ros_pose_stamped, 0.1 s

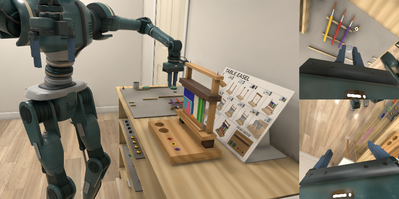R 302 -265 353, 0 0 -100, 0 100 0, 110. L 378 423 141, 0 0 -100, -49 -87 0, 21. Base. Camera 894 -730 483, -47 82 -33, 86 50 4
right_pose: {position: {x: 0.3024, y: -0.2647, z: 0.3530}, orientation: {x: 0.000, y: -1.000, z: 0.000, w: 0.000}}
right_gripper: {position: 0.1100}
left_pose: {position: {x: 0.3785, y: 0.4235, z: 0.1406}, orientation: {x: -0.968, y: 0.252, z: 0.000, w: 0.000}}
left_gripper: {position: 0.0214}
base: {forward: 0.0000, left: 0.0000, turn_left: 0.000}

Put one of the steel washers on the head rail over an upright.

right_pose: {position: {x: 0.3024, y: -0.2648, z: 0.3532}, orientation: {x: 0.000, y: -1.000, z: 0.000, w: 0.000}}
left_pose: {position: {x: 0.4053, y: 0.3934, z: 0.1736}, orientation: {x: -0.962, y: 0.273, z: 0.005, w: 0.000}}
left_gripper: {position: 0.0000}
